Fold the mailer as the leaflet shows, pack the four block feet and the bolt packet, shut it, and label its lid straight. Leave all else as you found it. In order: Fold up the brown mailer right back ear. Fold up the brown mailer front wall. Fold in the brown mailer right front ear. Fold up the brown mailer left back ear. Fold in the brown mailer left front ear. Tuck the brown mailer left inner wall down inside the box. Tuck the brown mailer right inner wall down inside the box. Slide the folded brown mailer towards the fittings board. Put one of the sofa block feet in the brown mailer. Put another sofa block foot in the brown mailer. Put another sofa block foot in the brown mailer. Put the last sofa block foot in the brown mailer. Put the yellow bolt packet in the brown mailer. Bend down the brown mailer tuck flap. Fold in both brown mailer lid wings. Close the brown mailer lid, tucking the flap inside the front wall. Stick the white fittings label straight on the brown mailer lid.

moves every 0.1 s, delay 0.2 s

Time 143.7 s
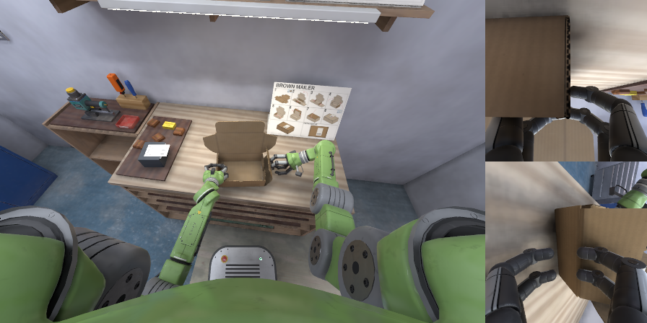C556 R539677357418558497442418498030t518476630i518523630m482523630r482477630e569620293 L470675356501554584400498502005t519510630i518489627m482496631r482506631e451636232 E500557

R480503503500500480500
R484507503500499483500i500504503m500505504
R488511502500499487500i500506505m500507506
R494510502499500491500i500505505m500506505
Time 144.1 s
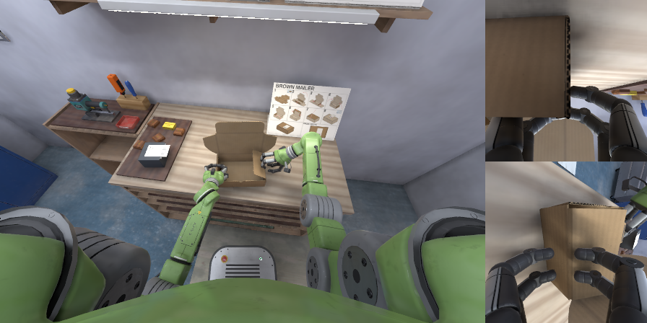C556 R529674358436576498424436498026t518476630i518518627m482518627r482477630e560621287 L470676356501554584400498502005t519511630i518489627m482496631r482506632e451636232 E500557

R498508503499500494500i500503503m500504503
Ri500502502
Rt500501500m500500501
Ri500500501m500499500
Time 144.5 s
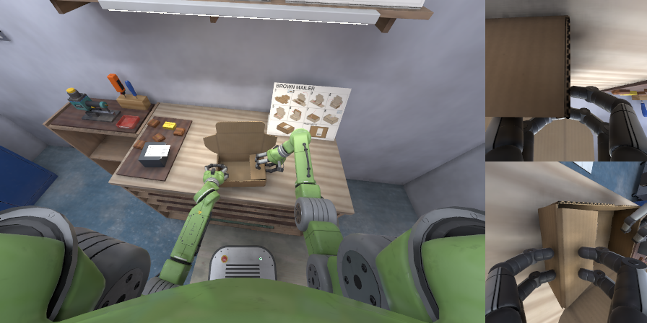C556 R526675357448585498415448497032t518476631i518525631m482526632r482477631e557621285 L470676356501554584400498503005t519510630i518489627m482496631r482506632e452636232 E500557

Rm500498499
R500507503499500498500i500499500
R500509503500500491500m500497498
R499512503500500483500i500498500m500497498
R499516503500500478500m500497498
